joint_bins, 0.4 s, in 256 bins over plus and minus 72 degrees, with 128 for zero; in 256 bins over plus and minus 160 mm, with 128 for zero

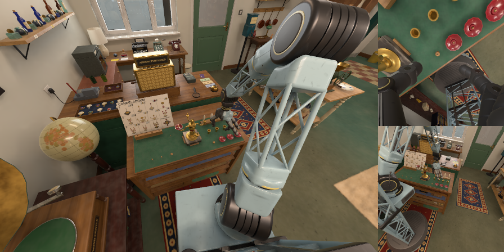R joints 28 27 18 120 -13 36 120, 594 -124 196, -1 1 -100, -53 -85 0, 70, tips 0 -48 176, 30 125 157, 0 45 178, -30 124 157. Torso joints 535. Base. Head -8 49. Camera 17 193 909, 65 -9 -75, -14 -99 0

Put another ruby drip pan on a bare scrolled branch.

125 142 116 128 129 112 147 118 128 128 128 128 128 128 128 128 128 128 128 128 129 128 128 128 128 128
